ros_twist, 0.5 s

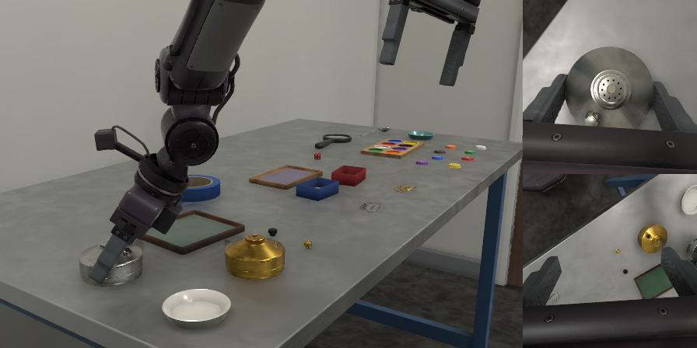R 348 34 1130, 9 27 -96, 36 89 28, 104. L 645 324 874, 45 30 -84, 55 -83 1, 84. Camera 28 767 1184, 61 -75 -25, -78 -63 0

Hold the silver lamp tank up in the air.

right_twist: {linear: {x: 0.036, y: 0.008, z: -0.032}, angular: {x: 0.26, y: 0.02, z: -0.30}}
right_gripper: {position: 0.104}
left_twist: {linear: {x: 0.000, y: -0.002, z: 0.073}, angular: {x: 0.01, y: 0.01, z: -0.02}}
left_gripper: {position: 0.074}
